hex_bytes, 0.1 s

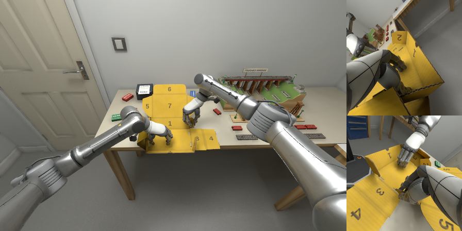R 105 572 578, 10 99 -12, -97 7 -25, 2, tips 17 40 135, 25 58 136, 6 59 135, -11 56 132. L -68 611 477, 1 99 11, -99 2 -12, 59, tips 13 -13 134, 25 -89 135, 6 -88 135, -11 -89 131. Base. Camera 1480, 0 66 75, 100 0 0

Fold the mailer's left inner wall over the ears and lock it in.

800800800800800800FFF8068337EA7FB7EC7F58008008008008008008008008008008008006AB800800800800800800800800800800800800800800800
